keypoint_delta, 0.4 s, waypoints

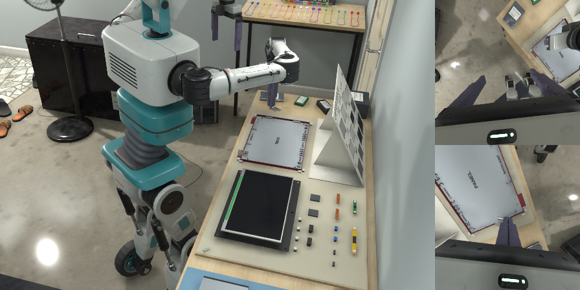R 239 907 1591, 0 100 0, -68 0 74, 1. L 45 690 1710, 0 100 0, 64 0 -76, 128. Base. Camera 1003, 1 58 82, 100 -1 0

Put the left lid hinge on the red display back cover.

R476500501491500499510500500 L500500500 B500500500
